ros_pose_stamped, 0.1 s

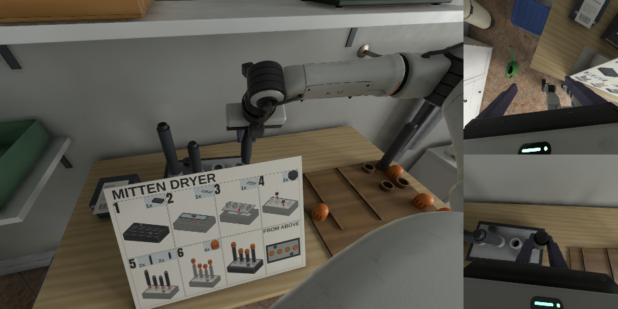R 514 -330 216, 49 -25 -84, -45 -89 0, 32. L 381 259 275, 0 0 -100, 20 -98 0, 128. Base. Head -32 42. Camera 141 -44 570, 63 -39 -67, -53 -85 0
right_pose: {position: {x: 0.5135, y: -0.3303, z: 0.2164}, orientation: {x: 0.933, y: -0.223, z: 0.276, w: 0.066}}
right_gripper: {position: 0.0323}
left_pose: {position: {x: 0.3807, y: 0.2595, z: 0.2754}, orientation: {x: -0.995, y: -0.099, z: 0.000, w: 0.001}}
left_gripper: {position: 0.1280}
base: {forward: 0.0000, left: 0.0000, turn_left: 0.000}
head: {pan: -0.559, tilt: 0.734}

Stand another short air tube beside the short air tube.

right_pose: {position: {x: 0.5371, y: -0.2828, z: 0.2172}, orientation: {x: 0.933, y: -0.211, z: 0.287, w: 0.061}}
right_gripper: {position: 0.0000}
left_pose: {position: {x: 0.3807, y: 0.2596, z: 0.2753}, orientation: {x: -0.995, y: -0.099, z: 0.001, w: 0.001}}
base: {forward: -0.0001, left: -0.0001, turn_left: 0.000}
